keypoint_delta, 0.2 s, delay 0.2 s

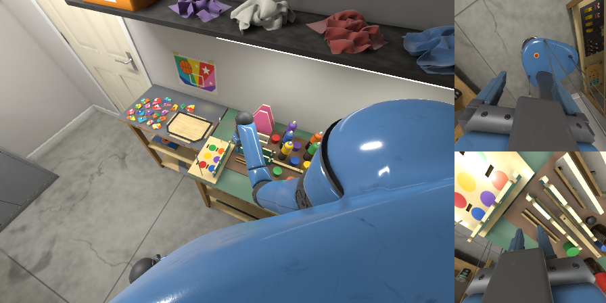R 74 745 488, 0 100 0, 87 0 49, 29. L -261 856 -47, 0 100 0, 86 0 51, 94. Base. Head -28 58. Camera 1741, 0 85 53, 100 0 0

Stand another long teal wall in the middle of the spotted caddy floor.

R534504505509499489492499511 L500500500 B500500500 E500500
